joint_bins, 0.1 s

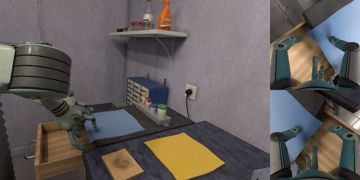R joints 90 22 -117 117 -162 88 83, 514 -78 144, 53 0 -85, -85 0 -53, 85, tips 0 -50 146, 44 25 147, -44 25 147. L joints 88 22 -114 117 -164 92 79, 515 74 144, 54 1 -84, 84 -2 54, 84, tips 0 50 147, 43 -25 147, -43 -25 147. Torso joints 253. Base. Camera 405 -667 529, 46 84 -28, 88 -47 7

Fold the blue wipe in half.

136 122 116 123 133 114 140 152 128 128 128 128 128 128 128 128 128 136 122 115 123 134 113 142 151 128 128 128 128 128 128 128 128 128 129 128 128 128
